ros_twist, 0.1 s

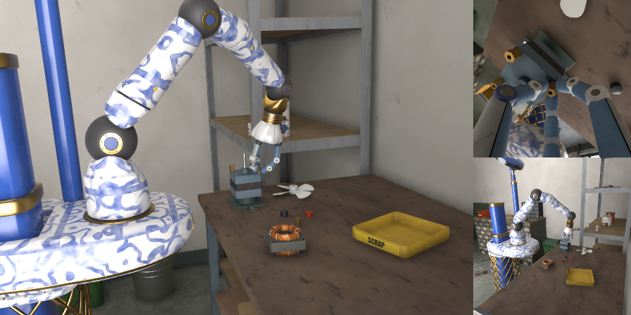R 460 215 118, -21 20 -96, 14 -96 -23, 12, tips 0 -14 147, 12 7 147, -12 7 147. Base. Camera 117 -959 420, 22 95 -21, 97 -24 -5

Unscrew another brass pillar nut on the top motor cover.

twist: {linear: {x: 0.000, y: 0.000, z: 0.000}, angular: {x: 0.47, y: -0.45, z: 2.11}}
gripper: {position: 0.000}
thumb: {thumb_x: 0.000, thumb_y: 0.039, thumb_z: -0.021}
index: {index_x: -0.048, index_y: -0.026, index_z: -0.028}
middle: {middle_x: 0.052, middle_y: -0.028, middle_z: -0.028}
cmd_vel: {linear: {x: 0.000, y: 0.000}, angular: {z: 0.00}}
